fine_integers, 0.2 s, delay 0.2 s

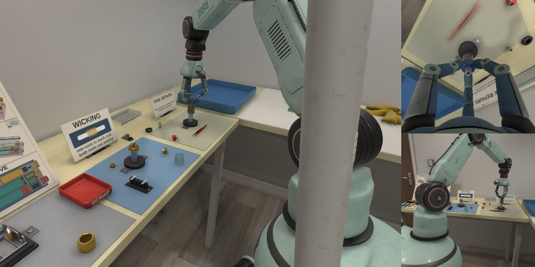R 504 -185 105, 0 1 -100, 84 54 0, 22, tips 0 -19 146, 17 9 146, -16 10 146. Base. Camera -125 475 407, 59 -68 -44, -73 -68 6
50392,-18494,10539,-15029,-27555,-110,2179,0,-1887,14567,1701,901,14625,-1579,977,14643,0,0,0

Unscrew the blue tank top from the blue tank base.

50449,-18559,10623,-1509,-31388,-204,696,0,-744,14041,184,-40,13793,-79,182,13894,19,16,-1
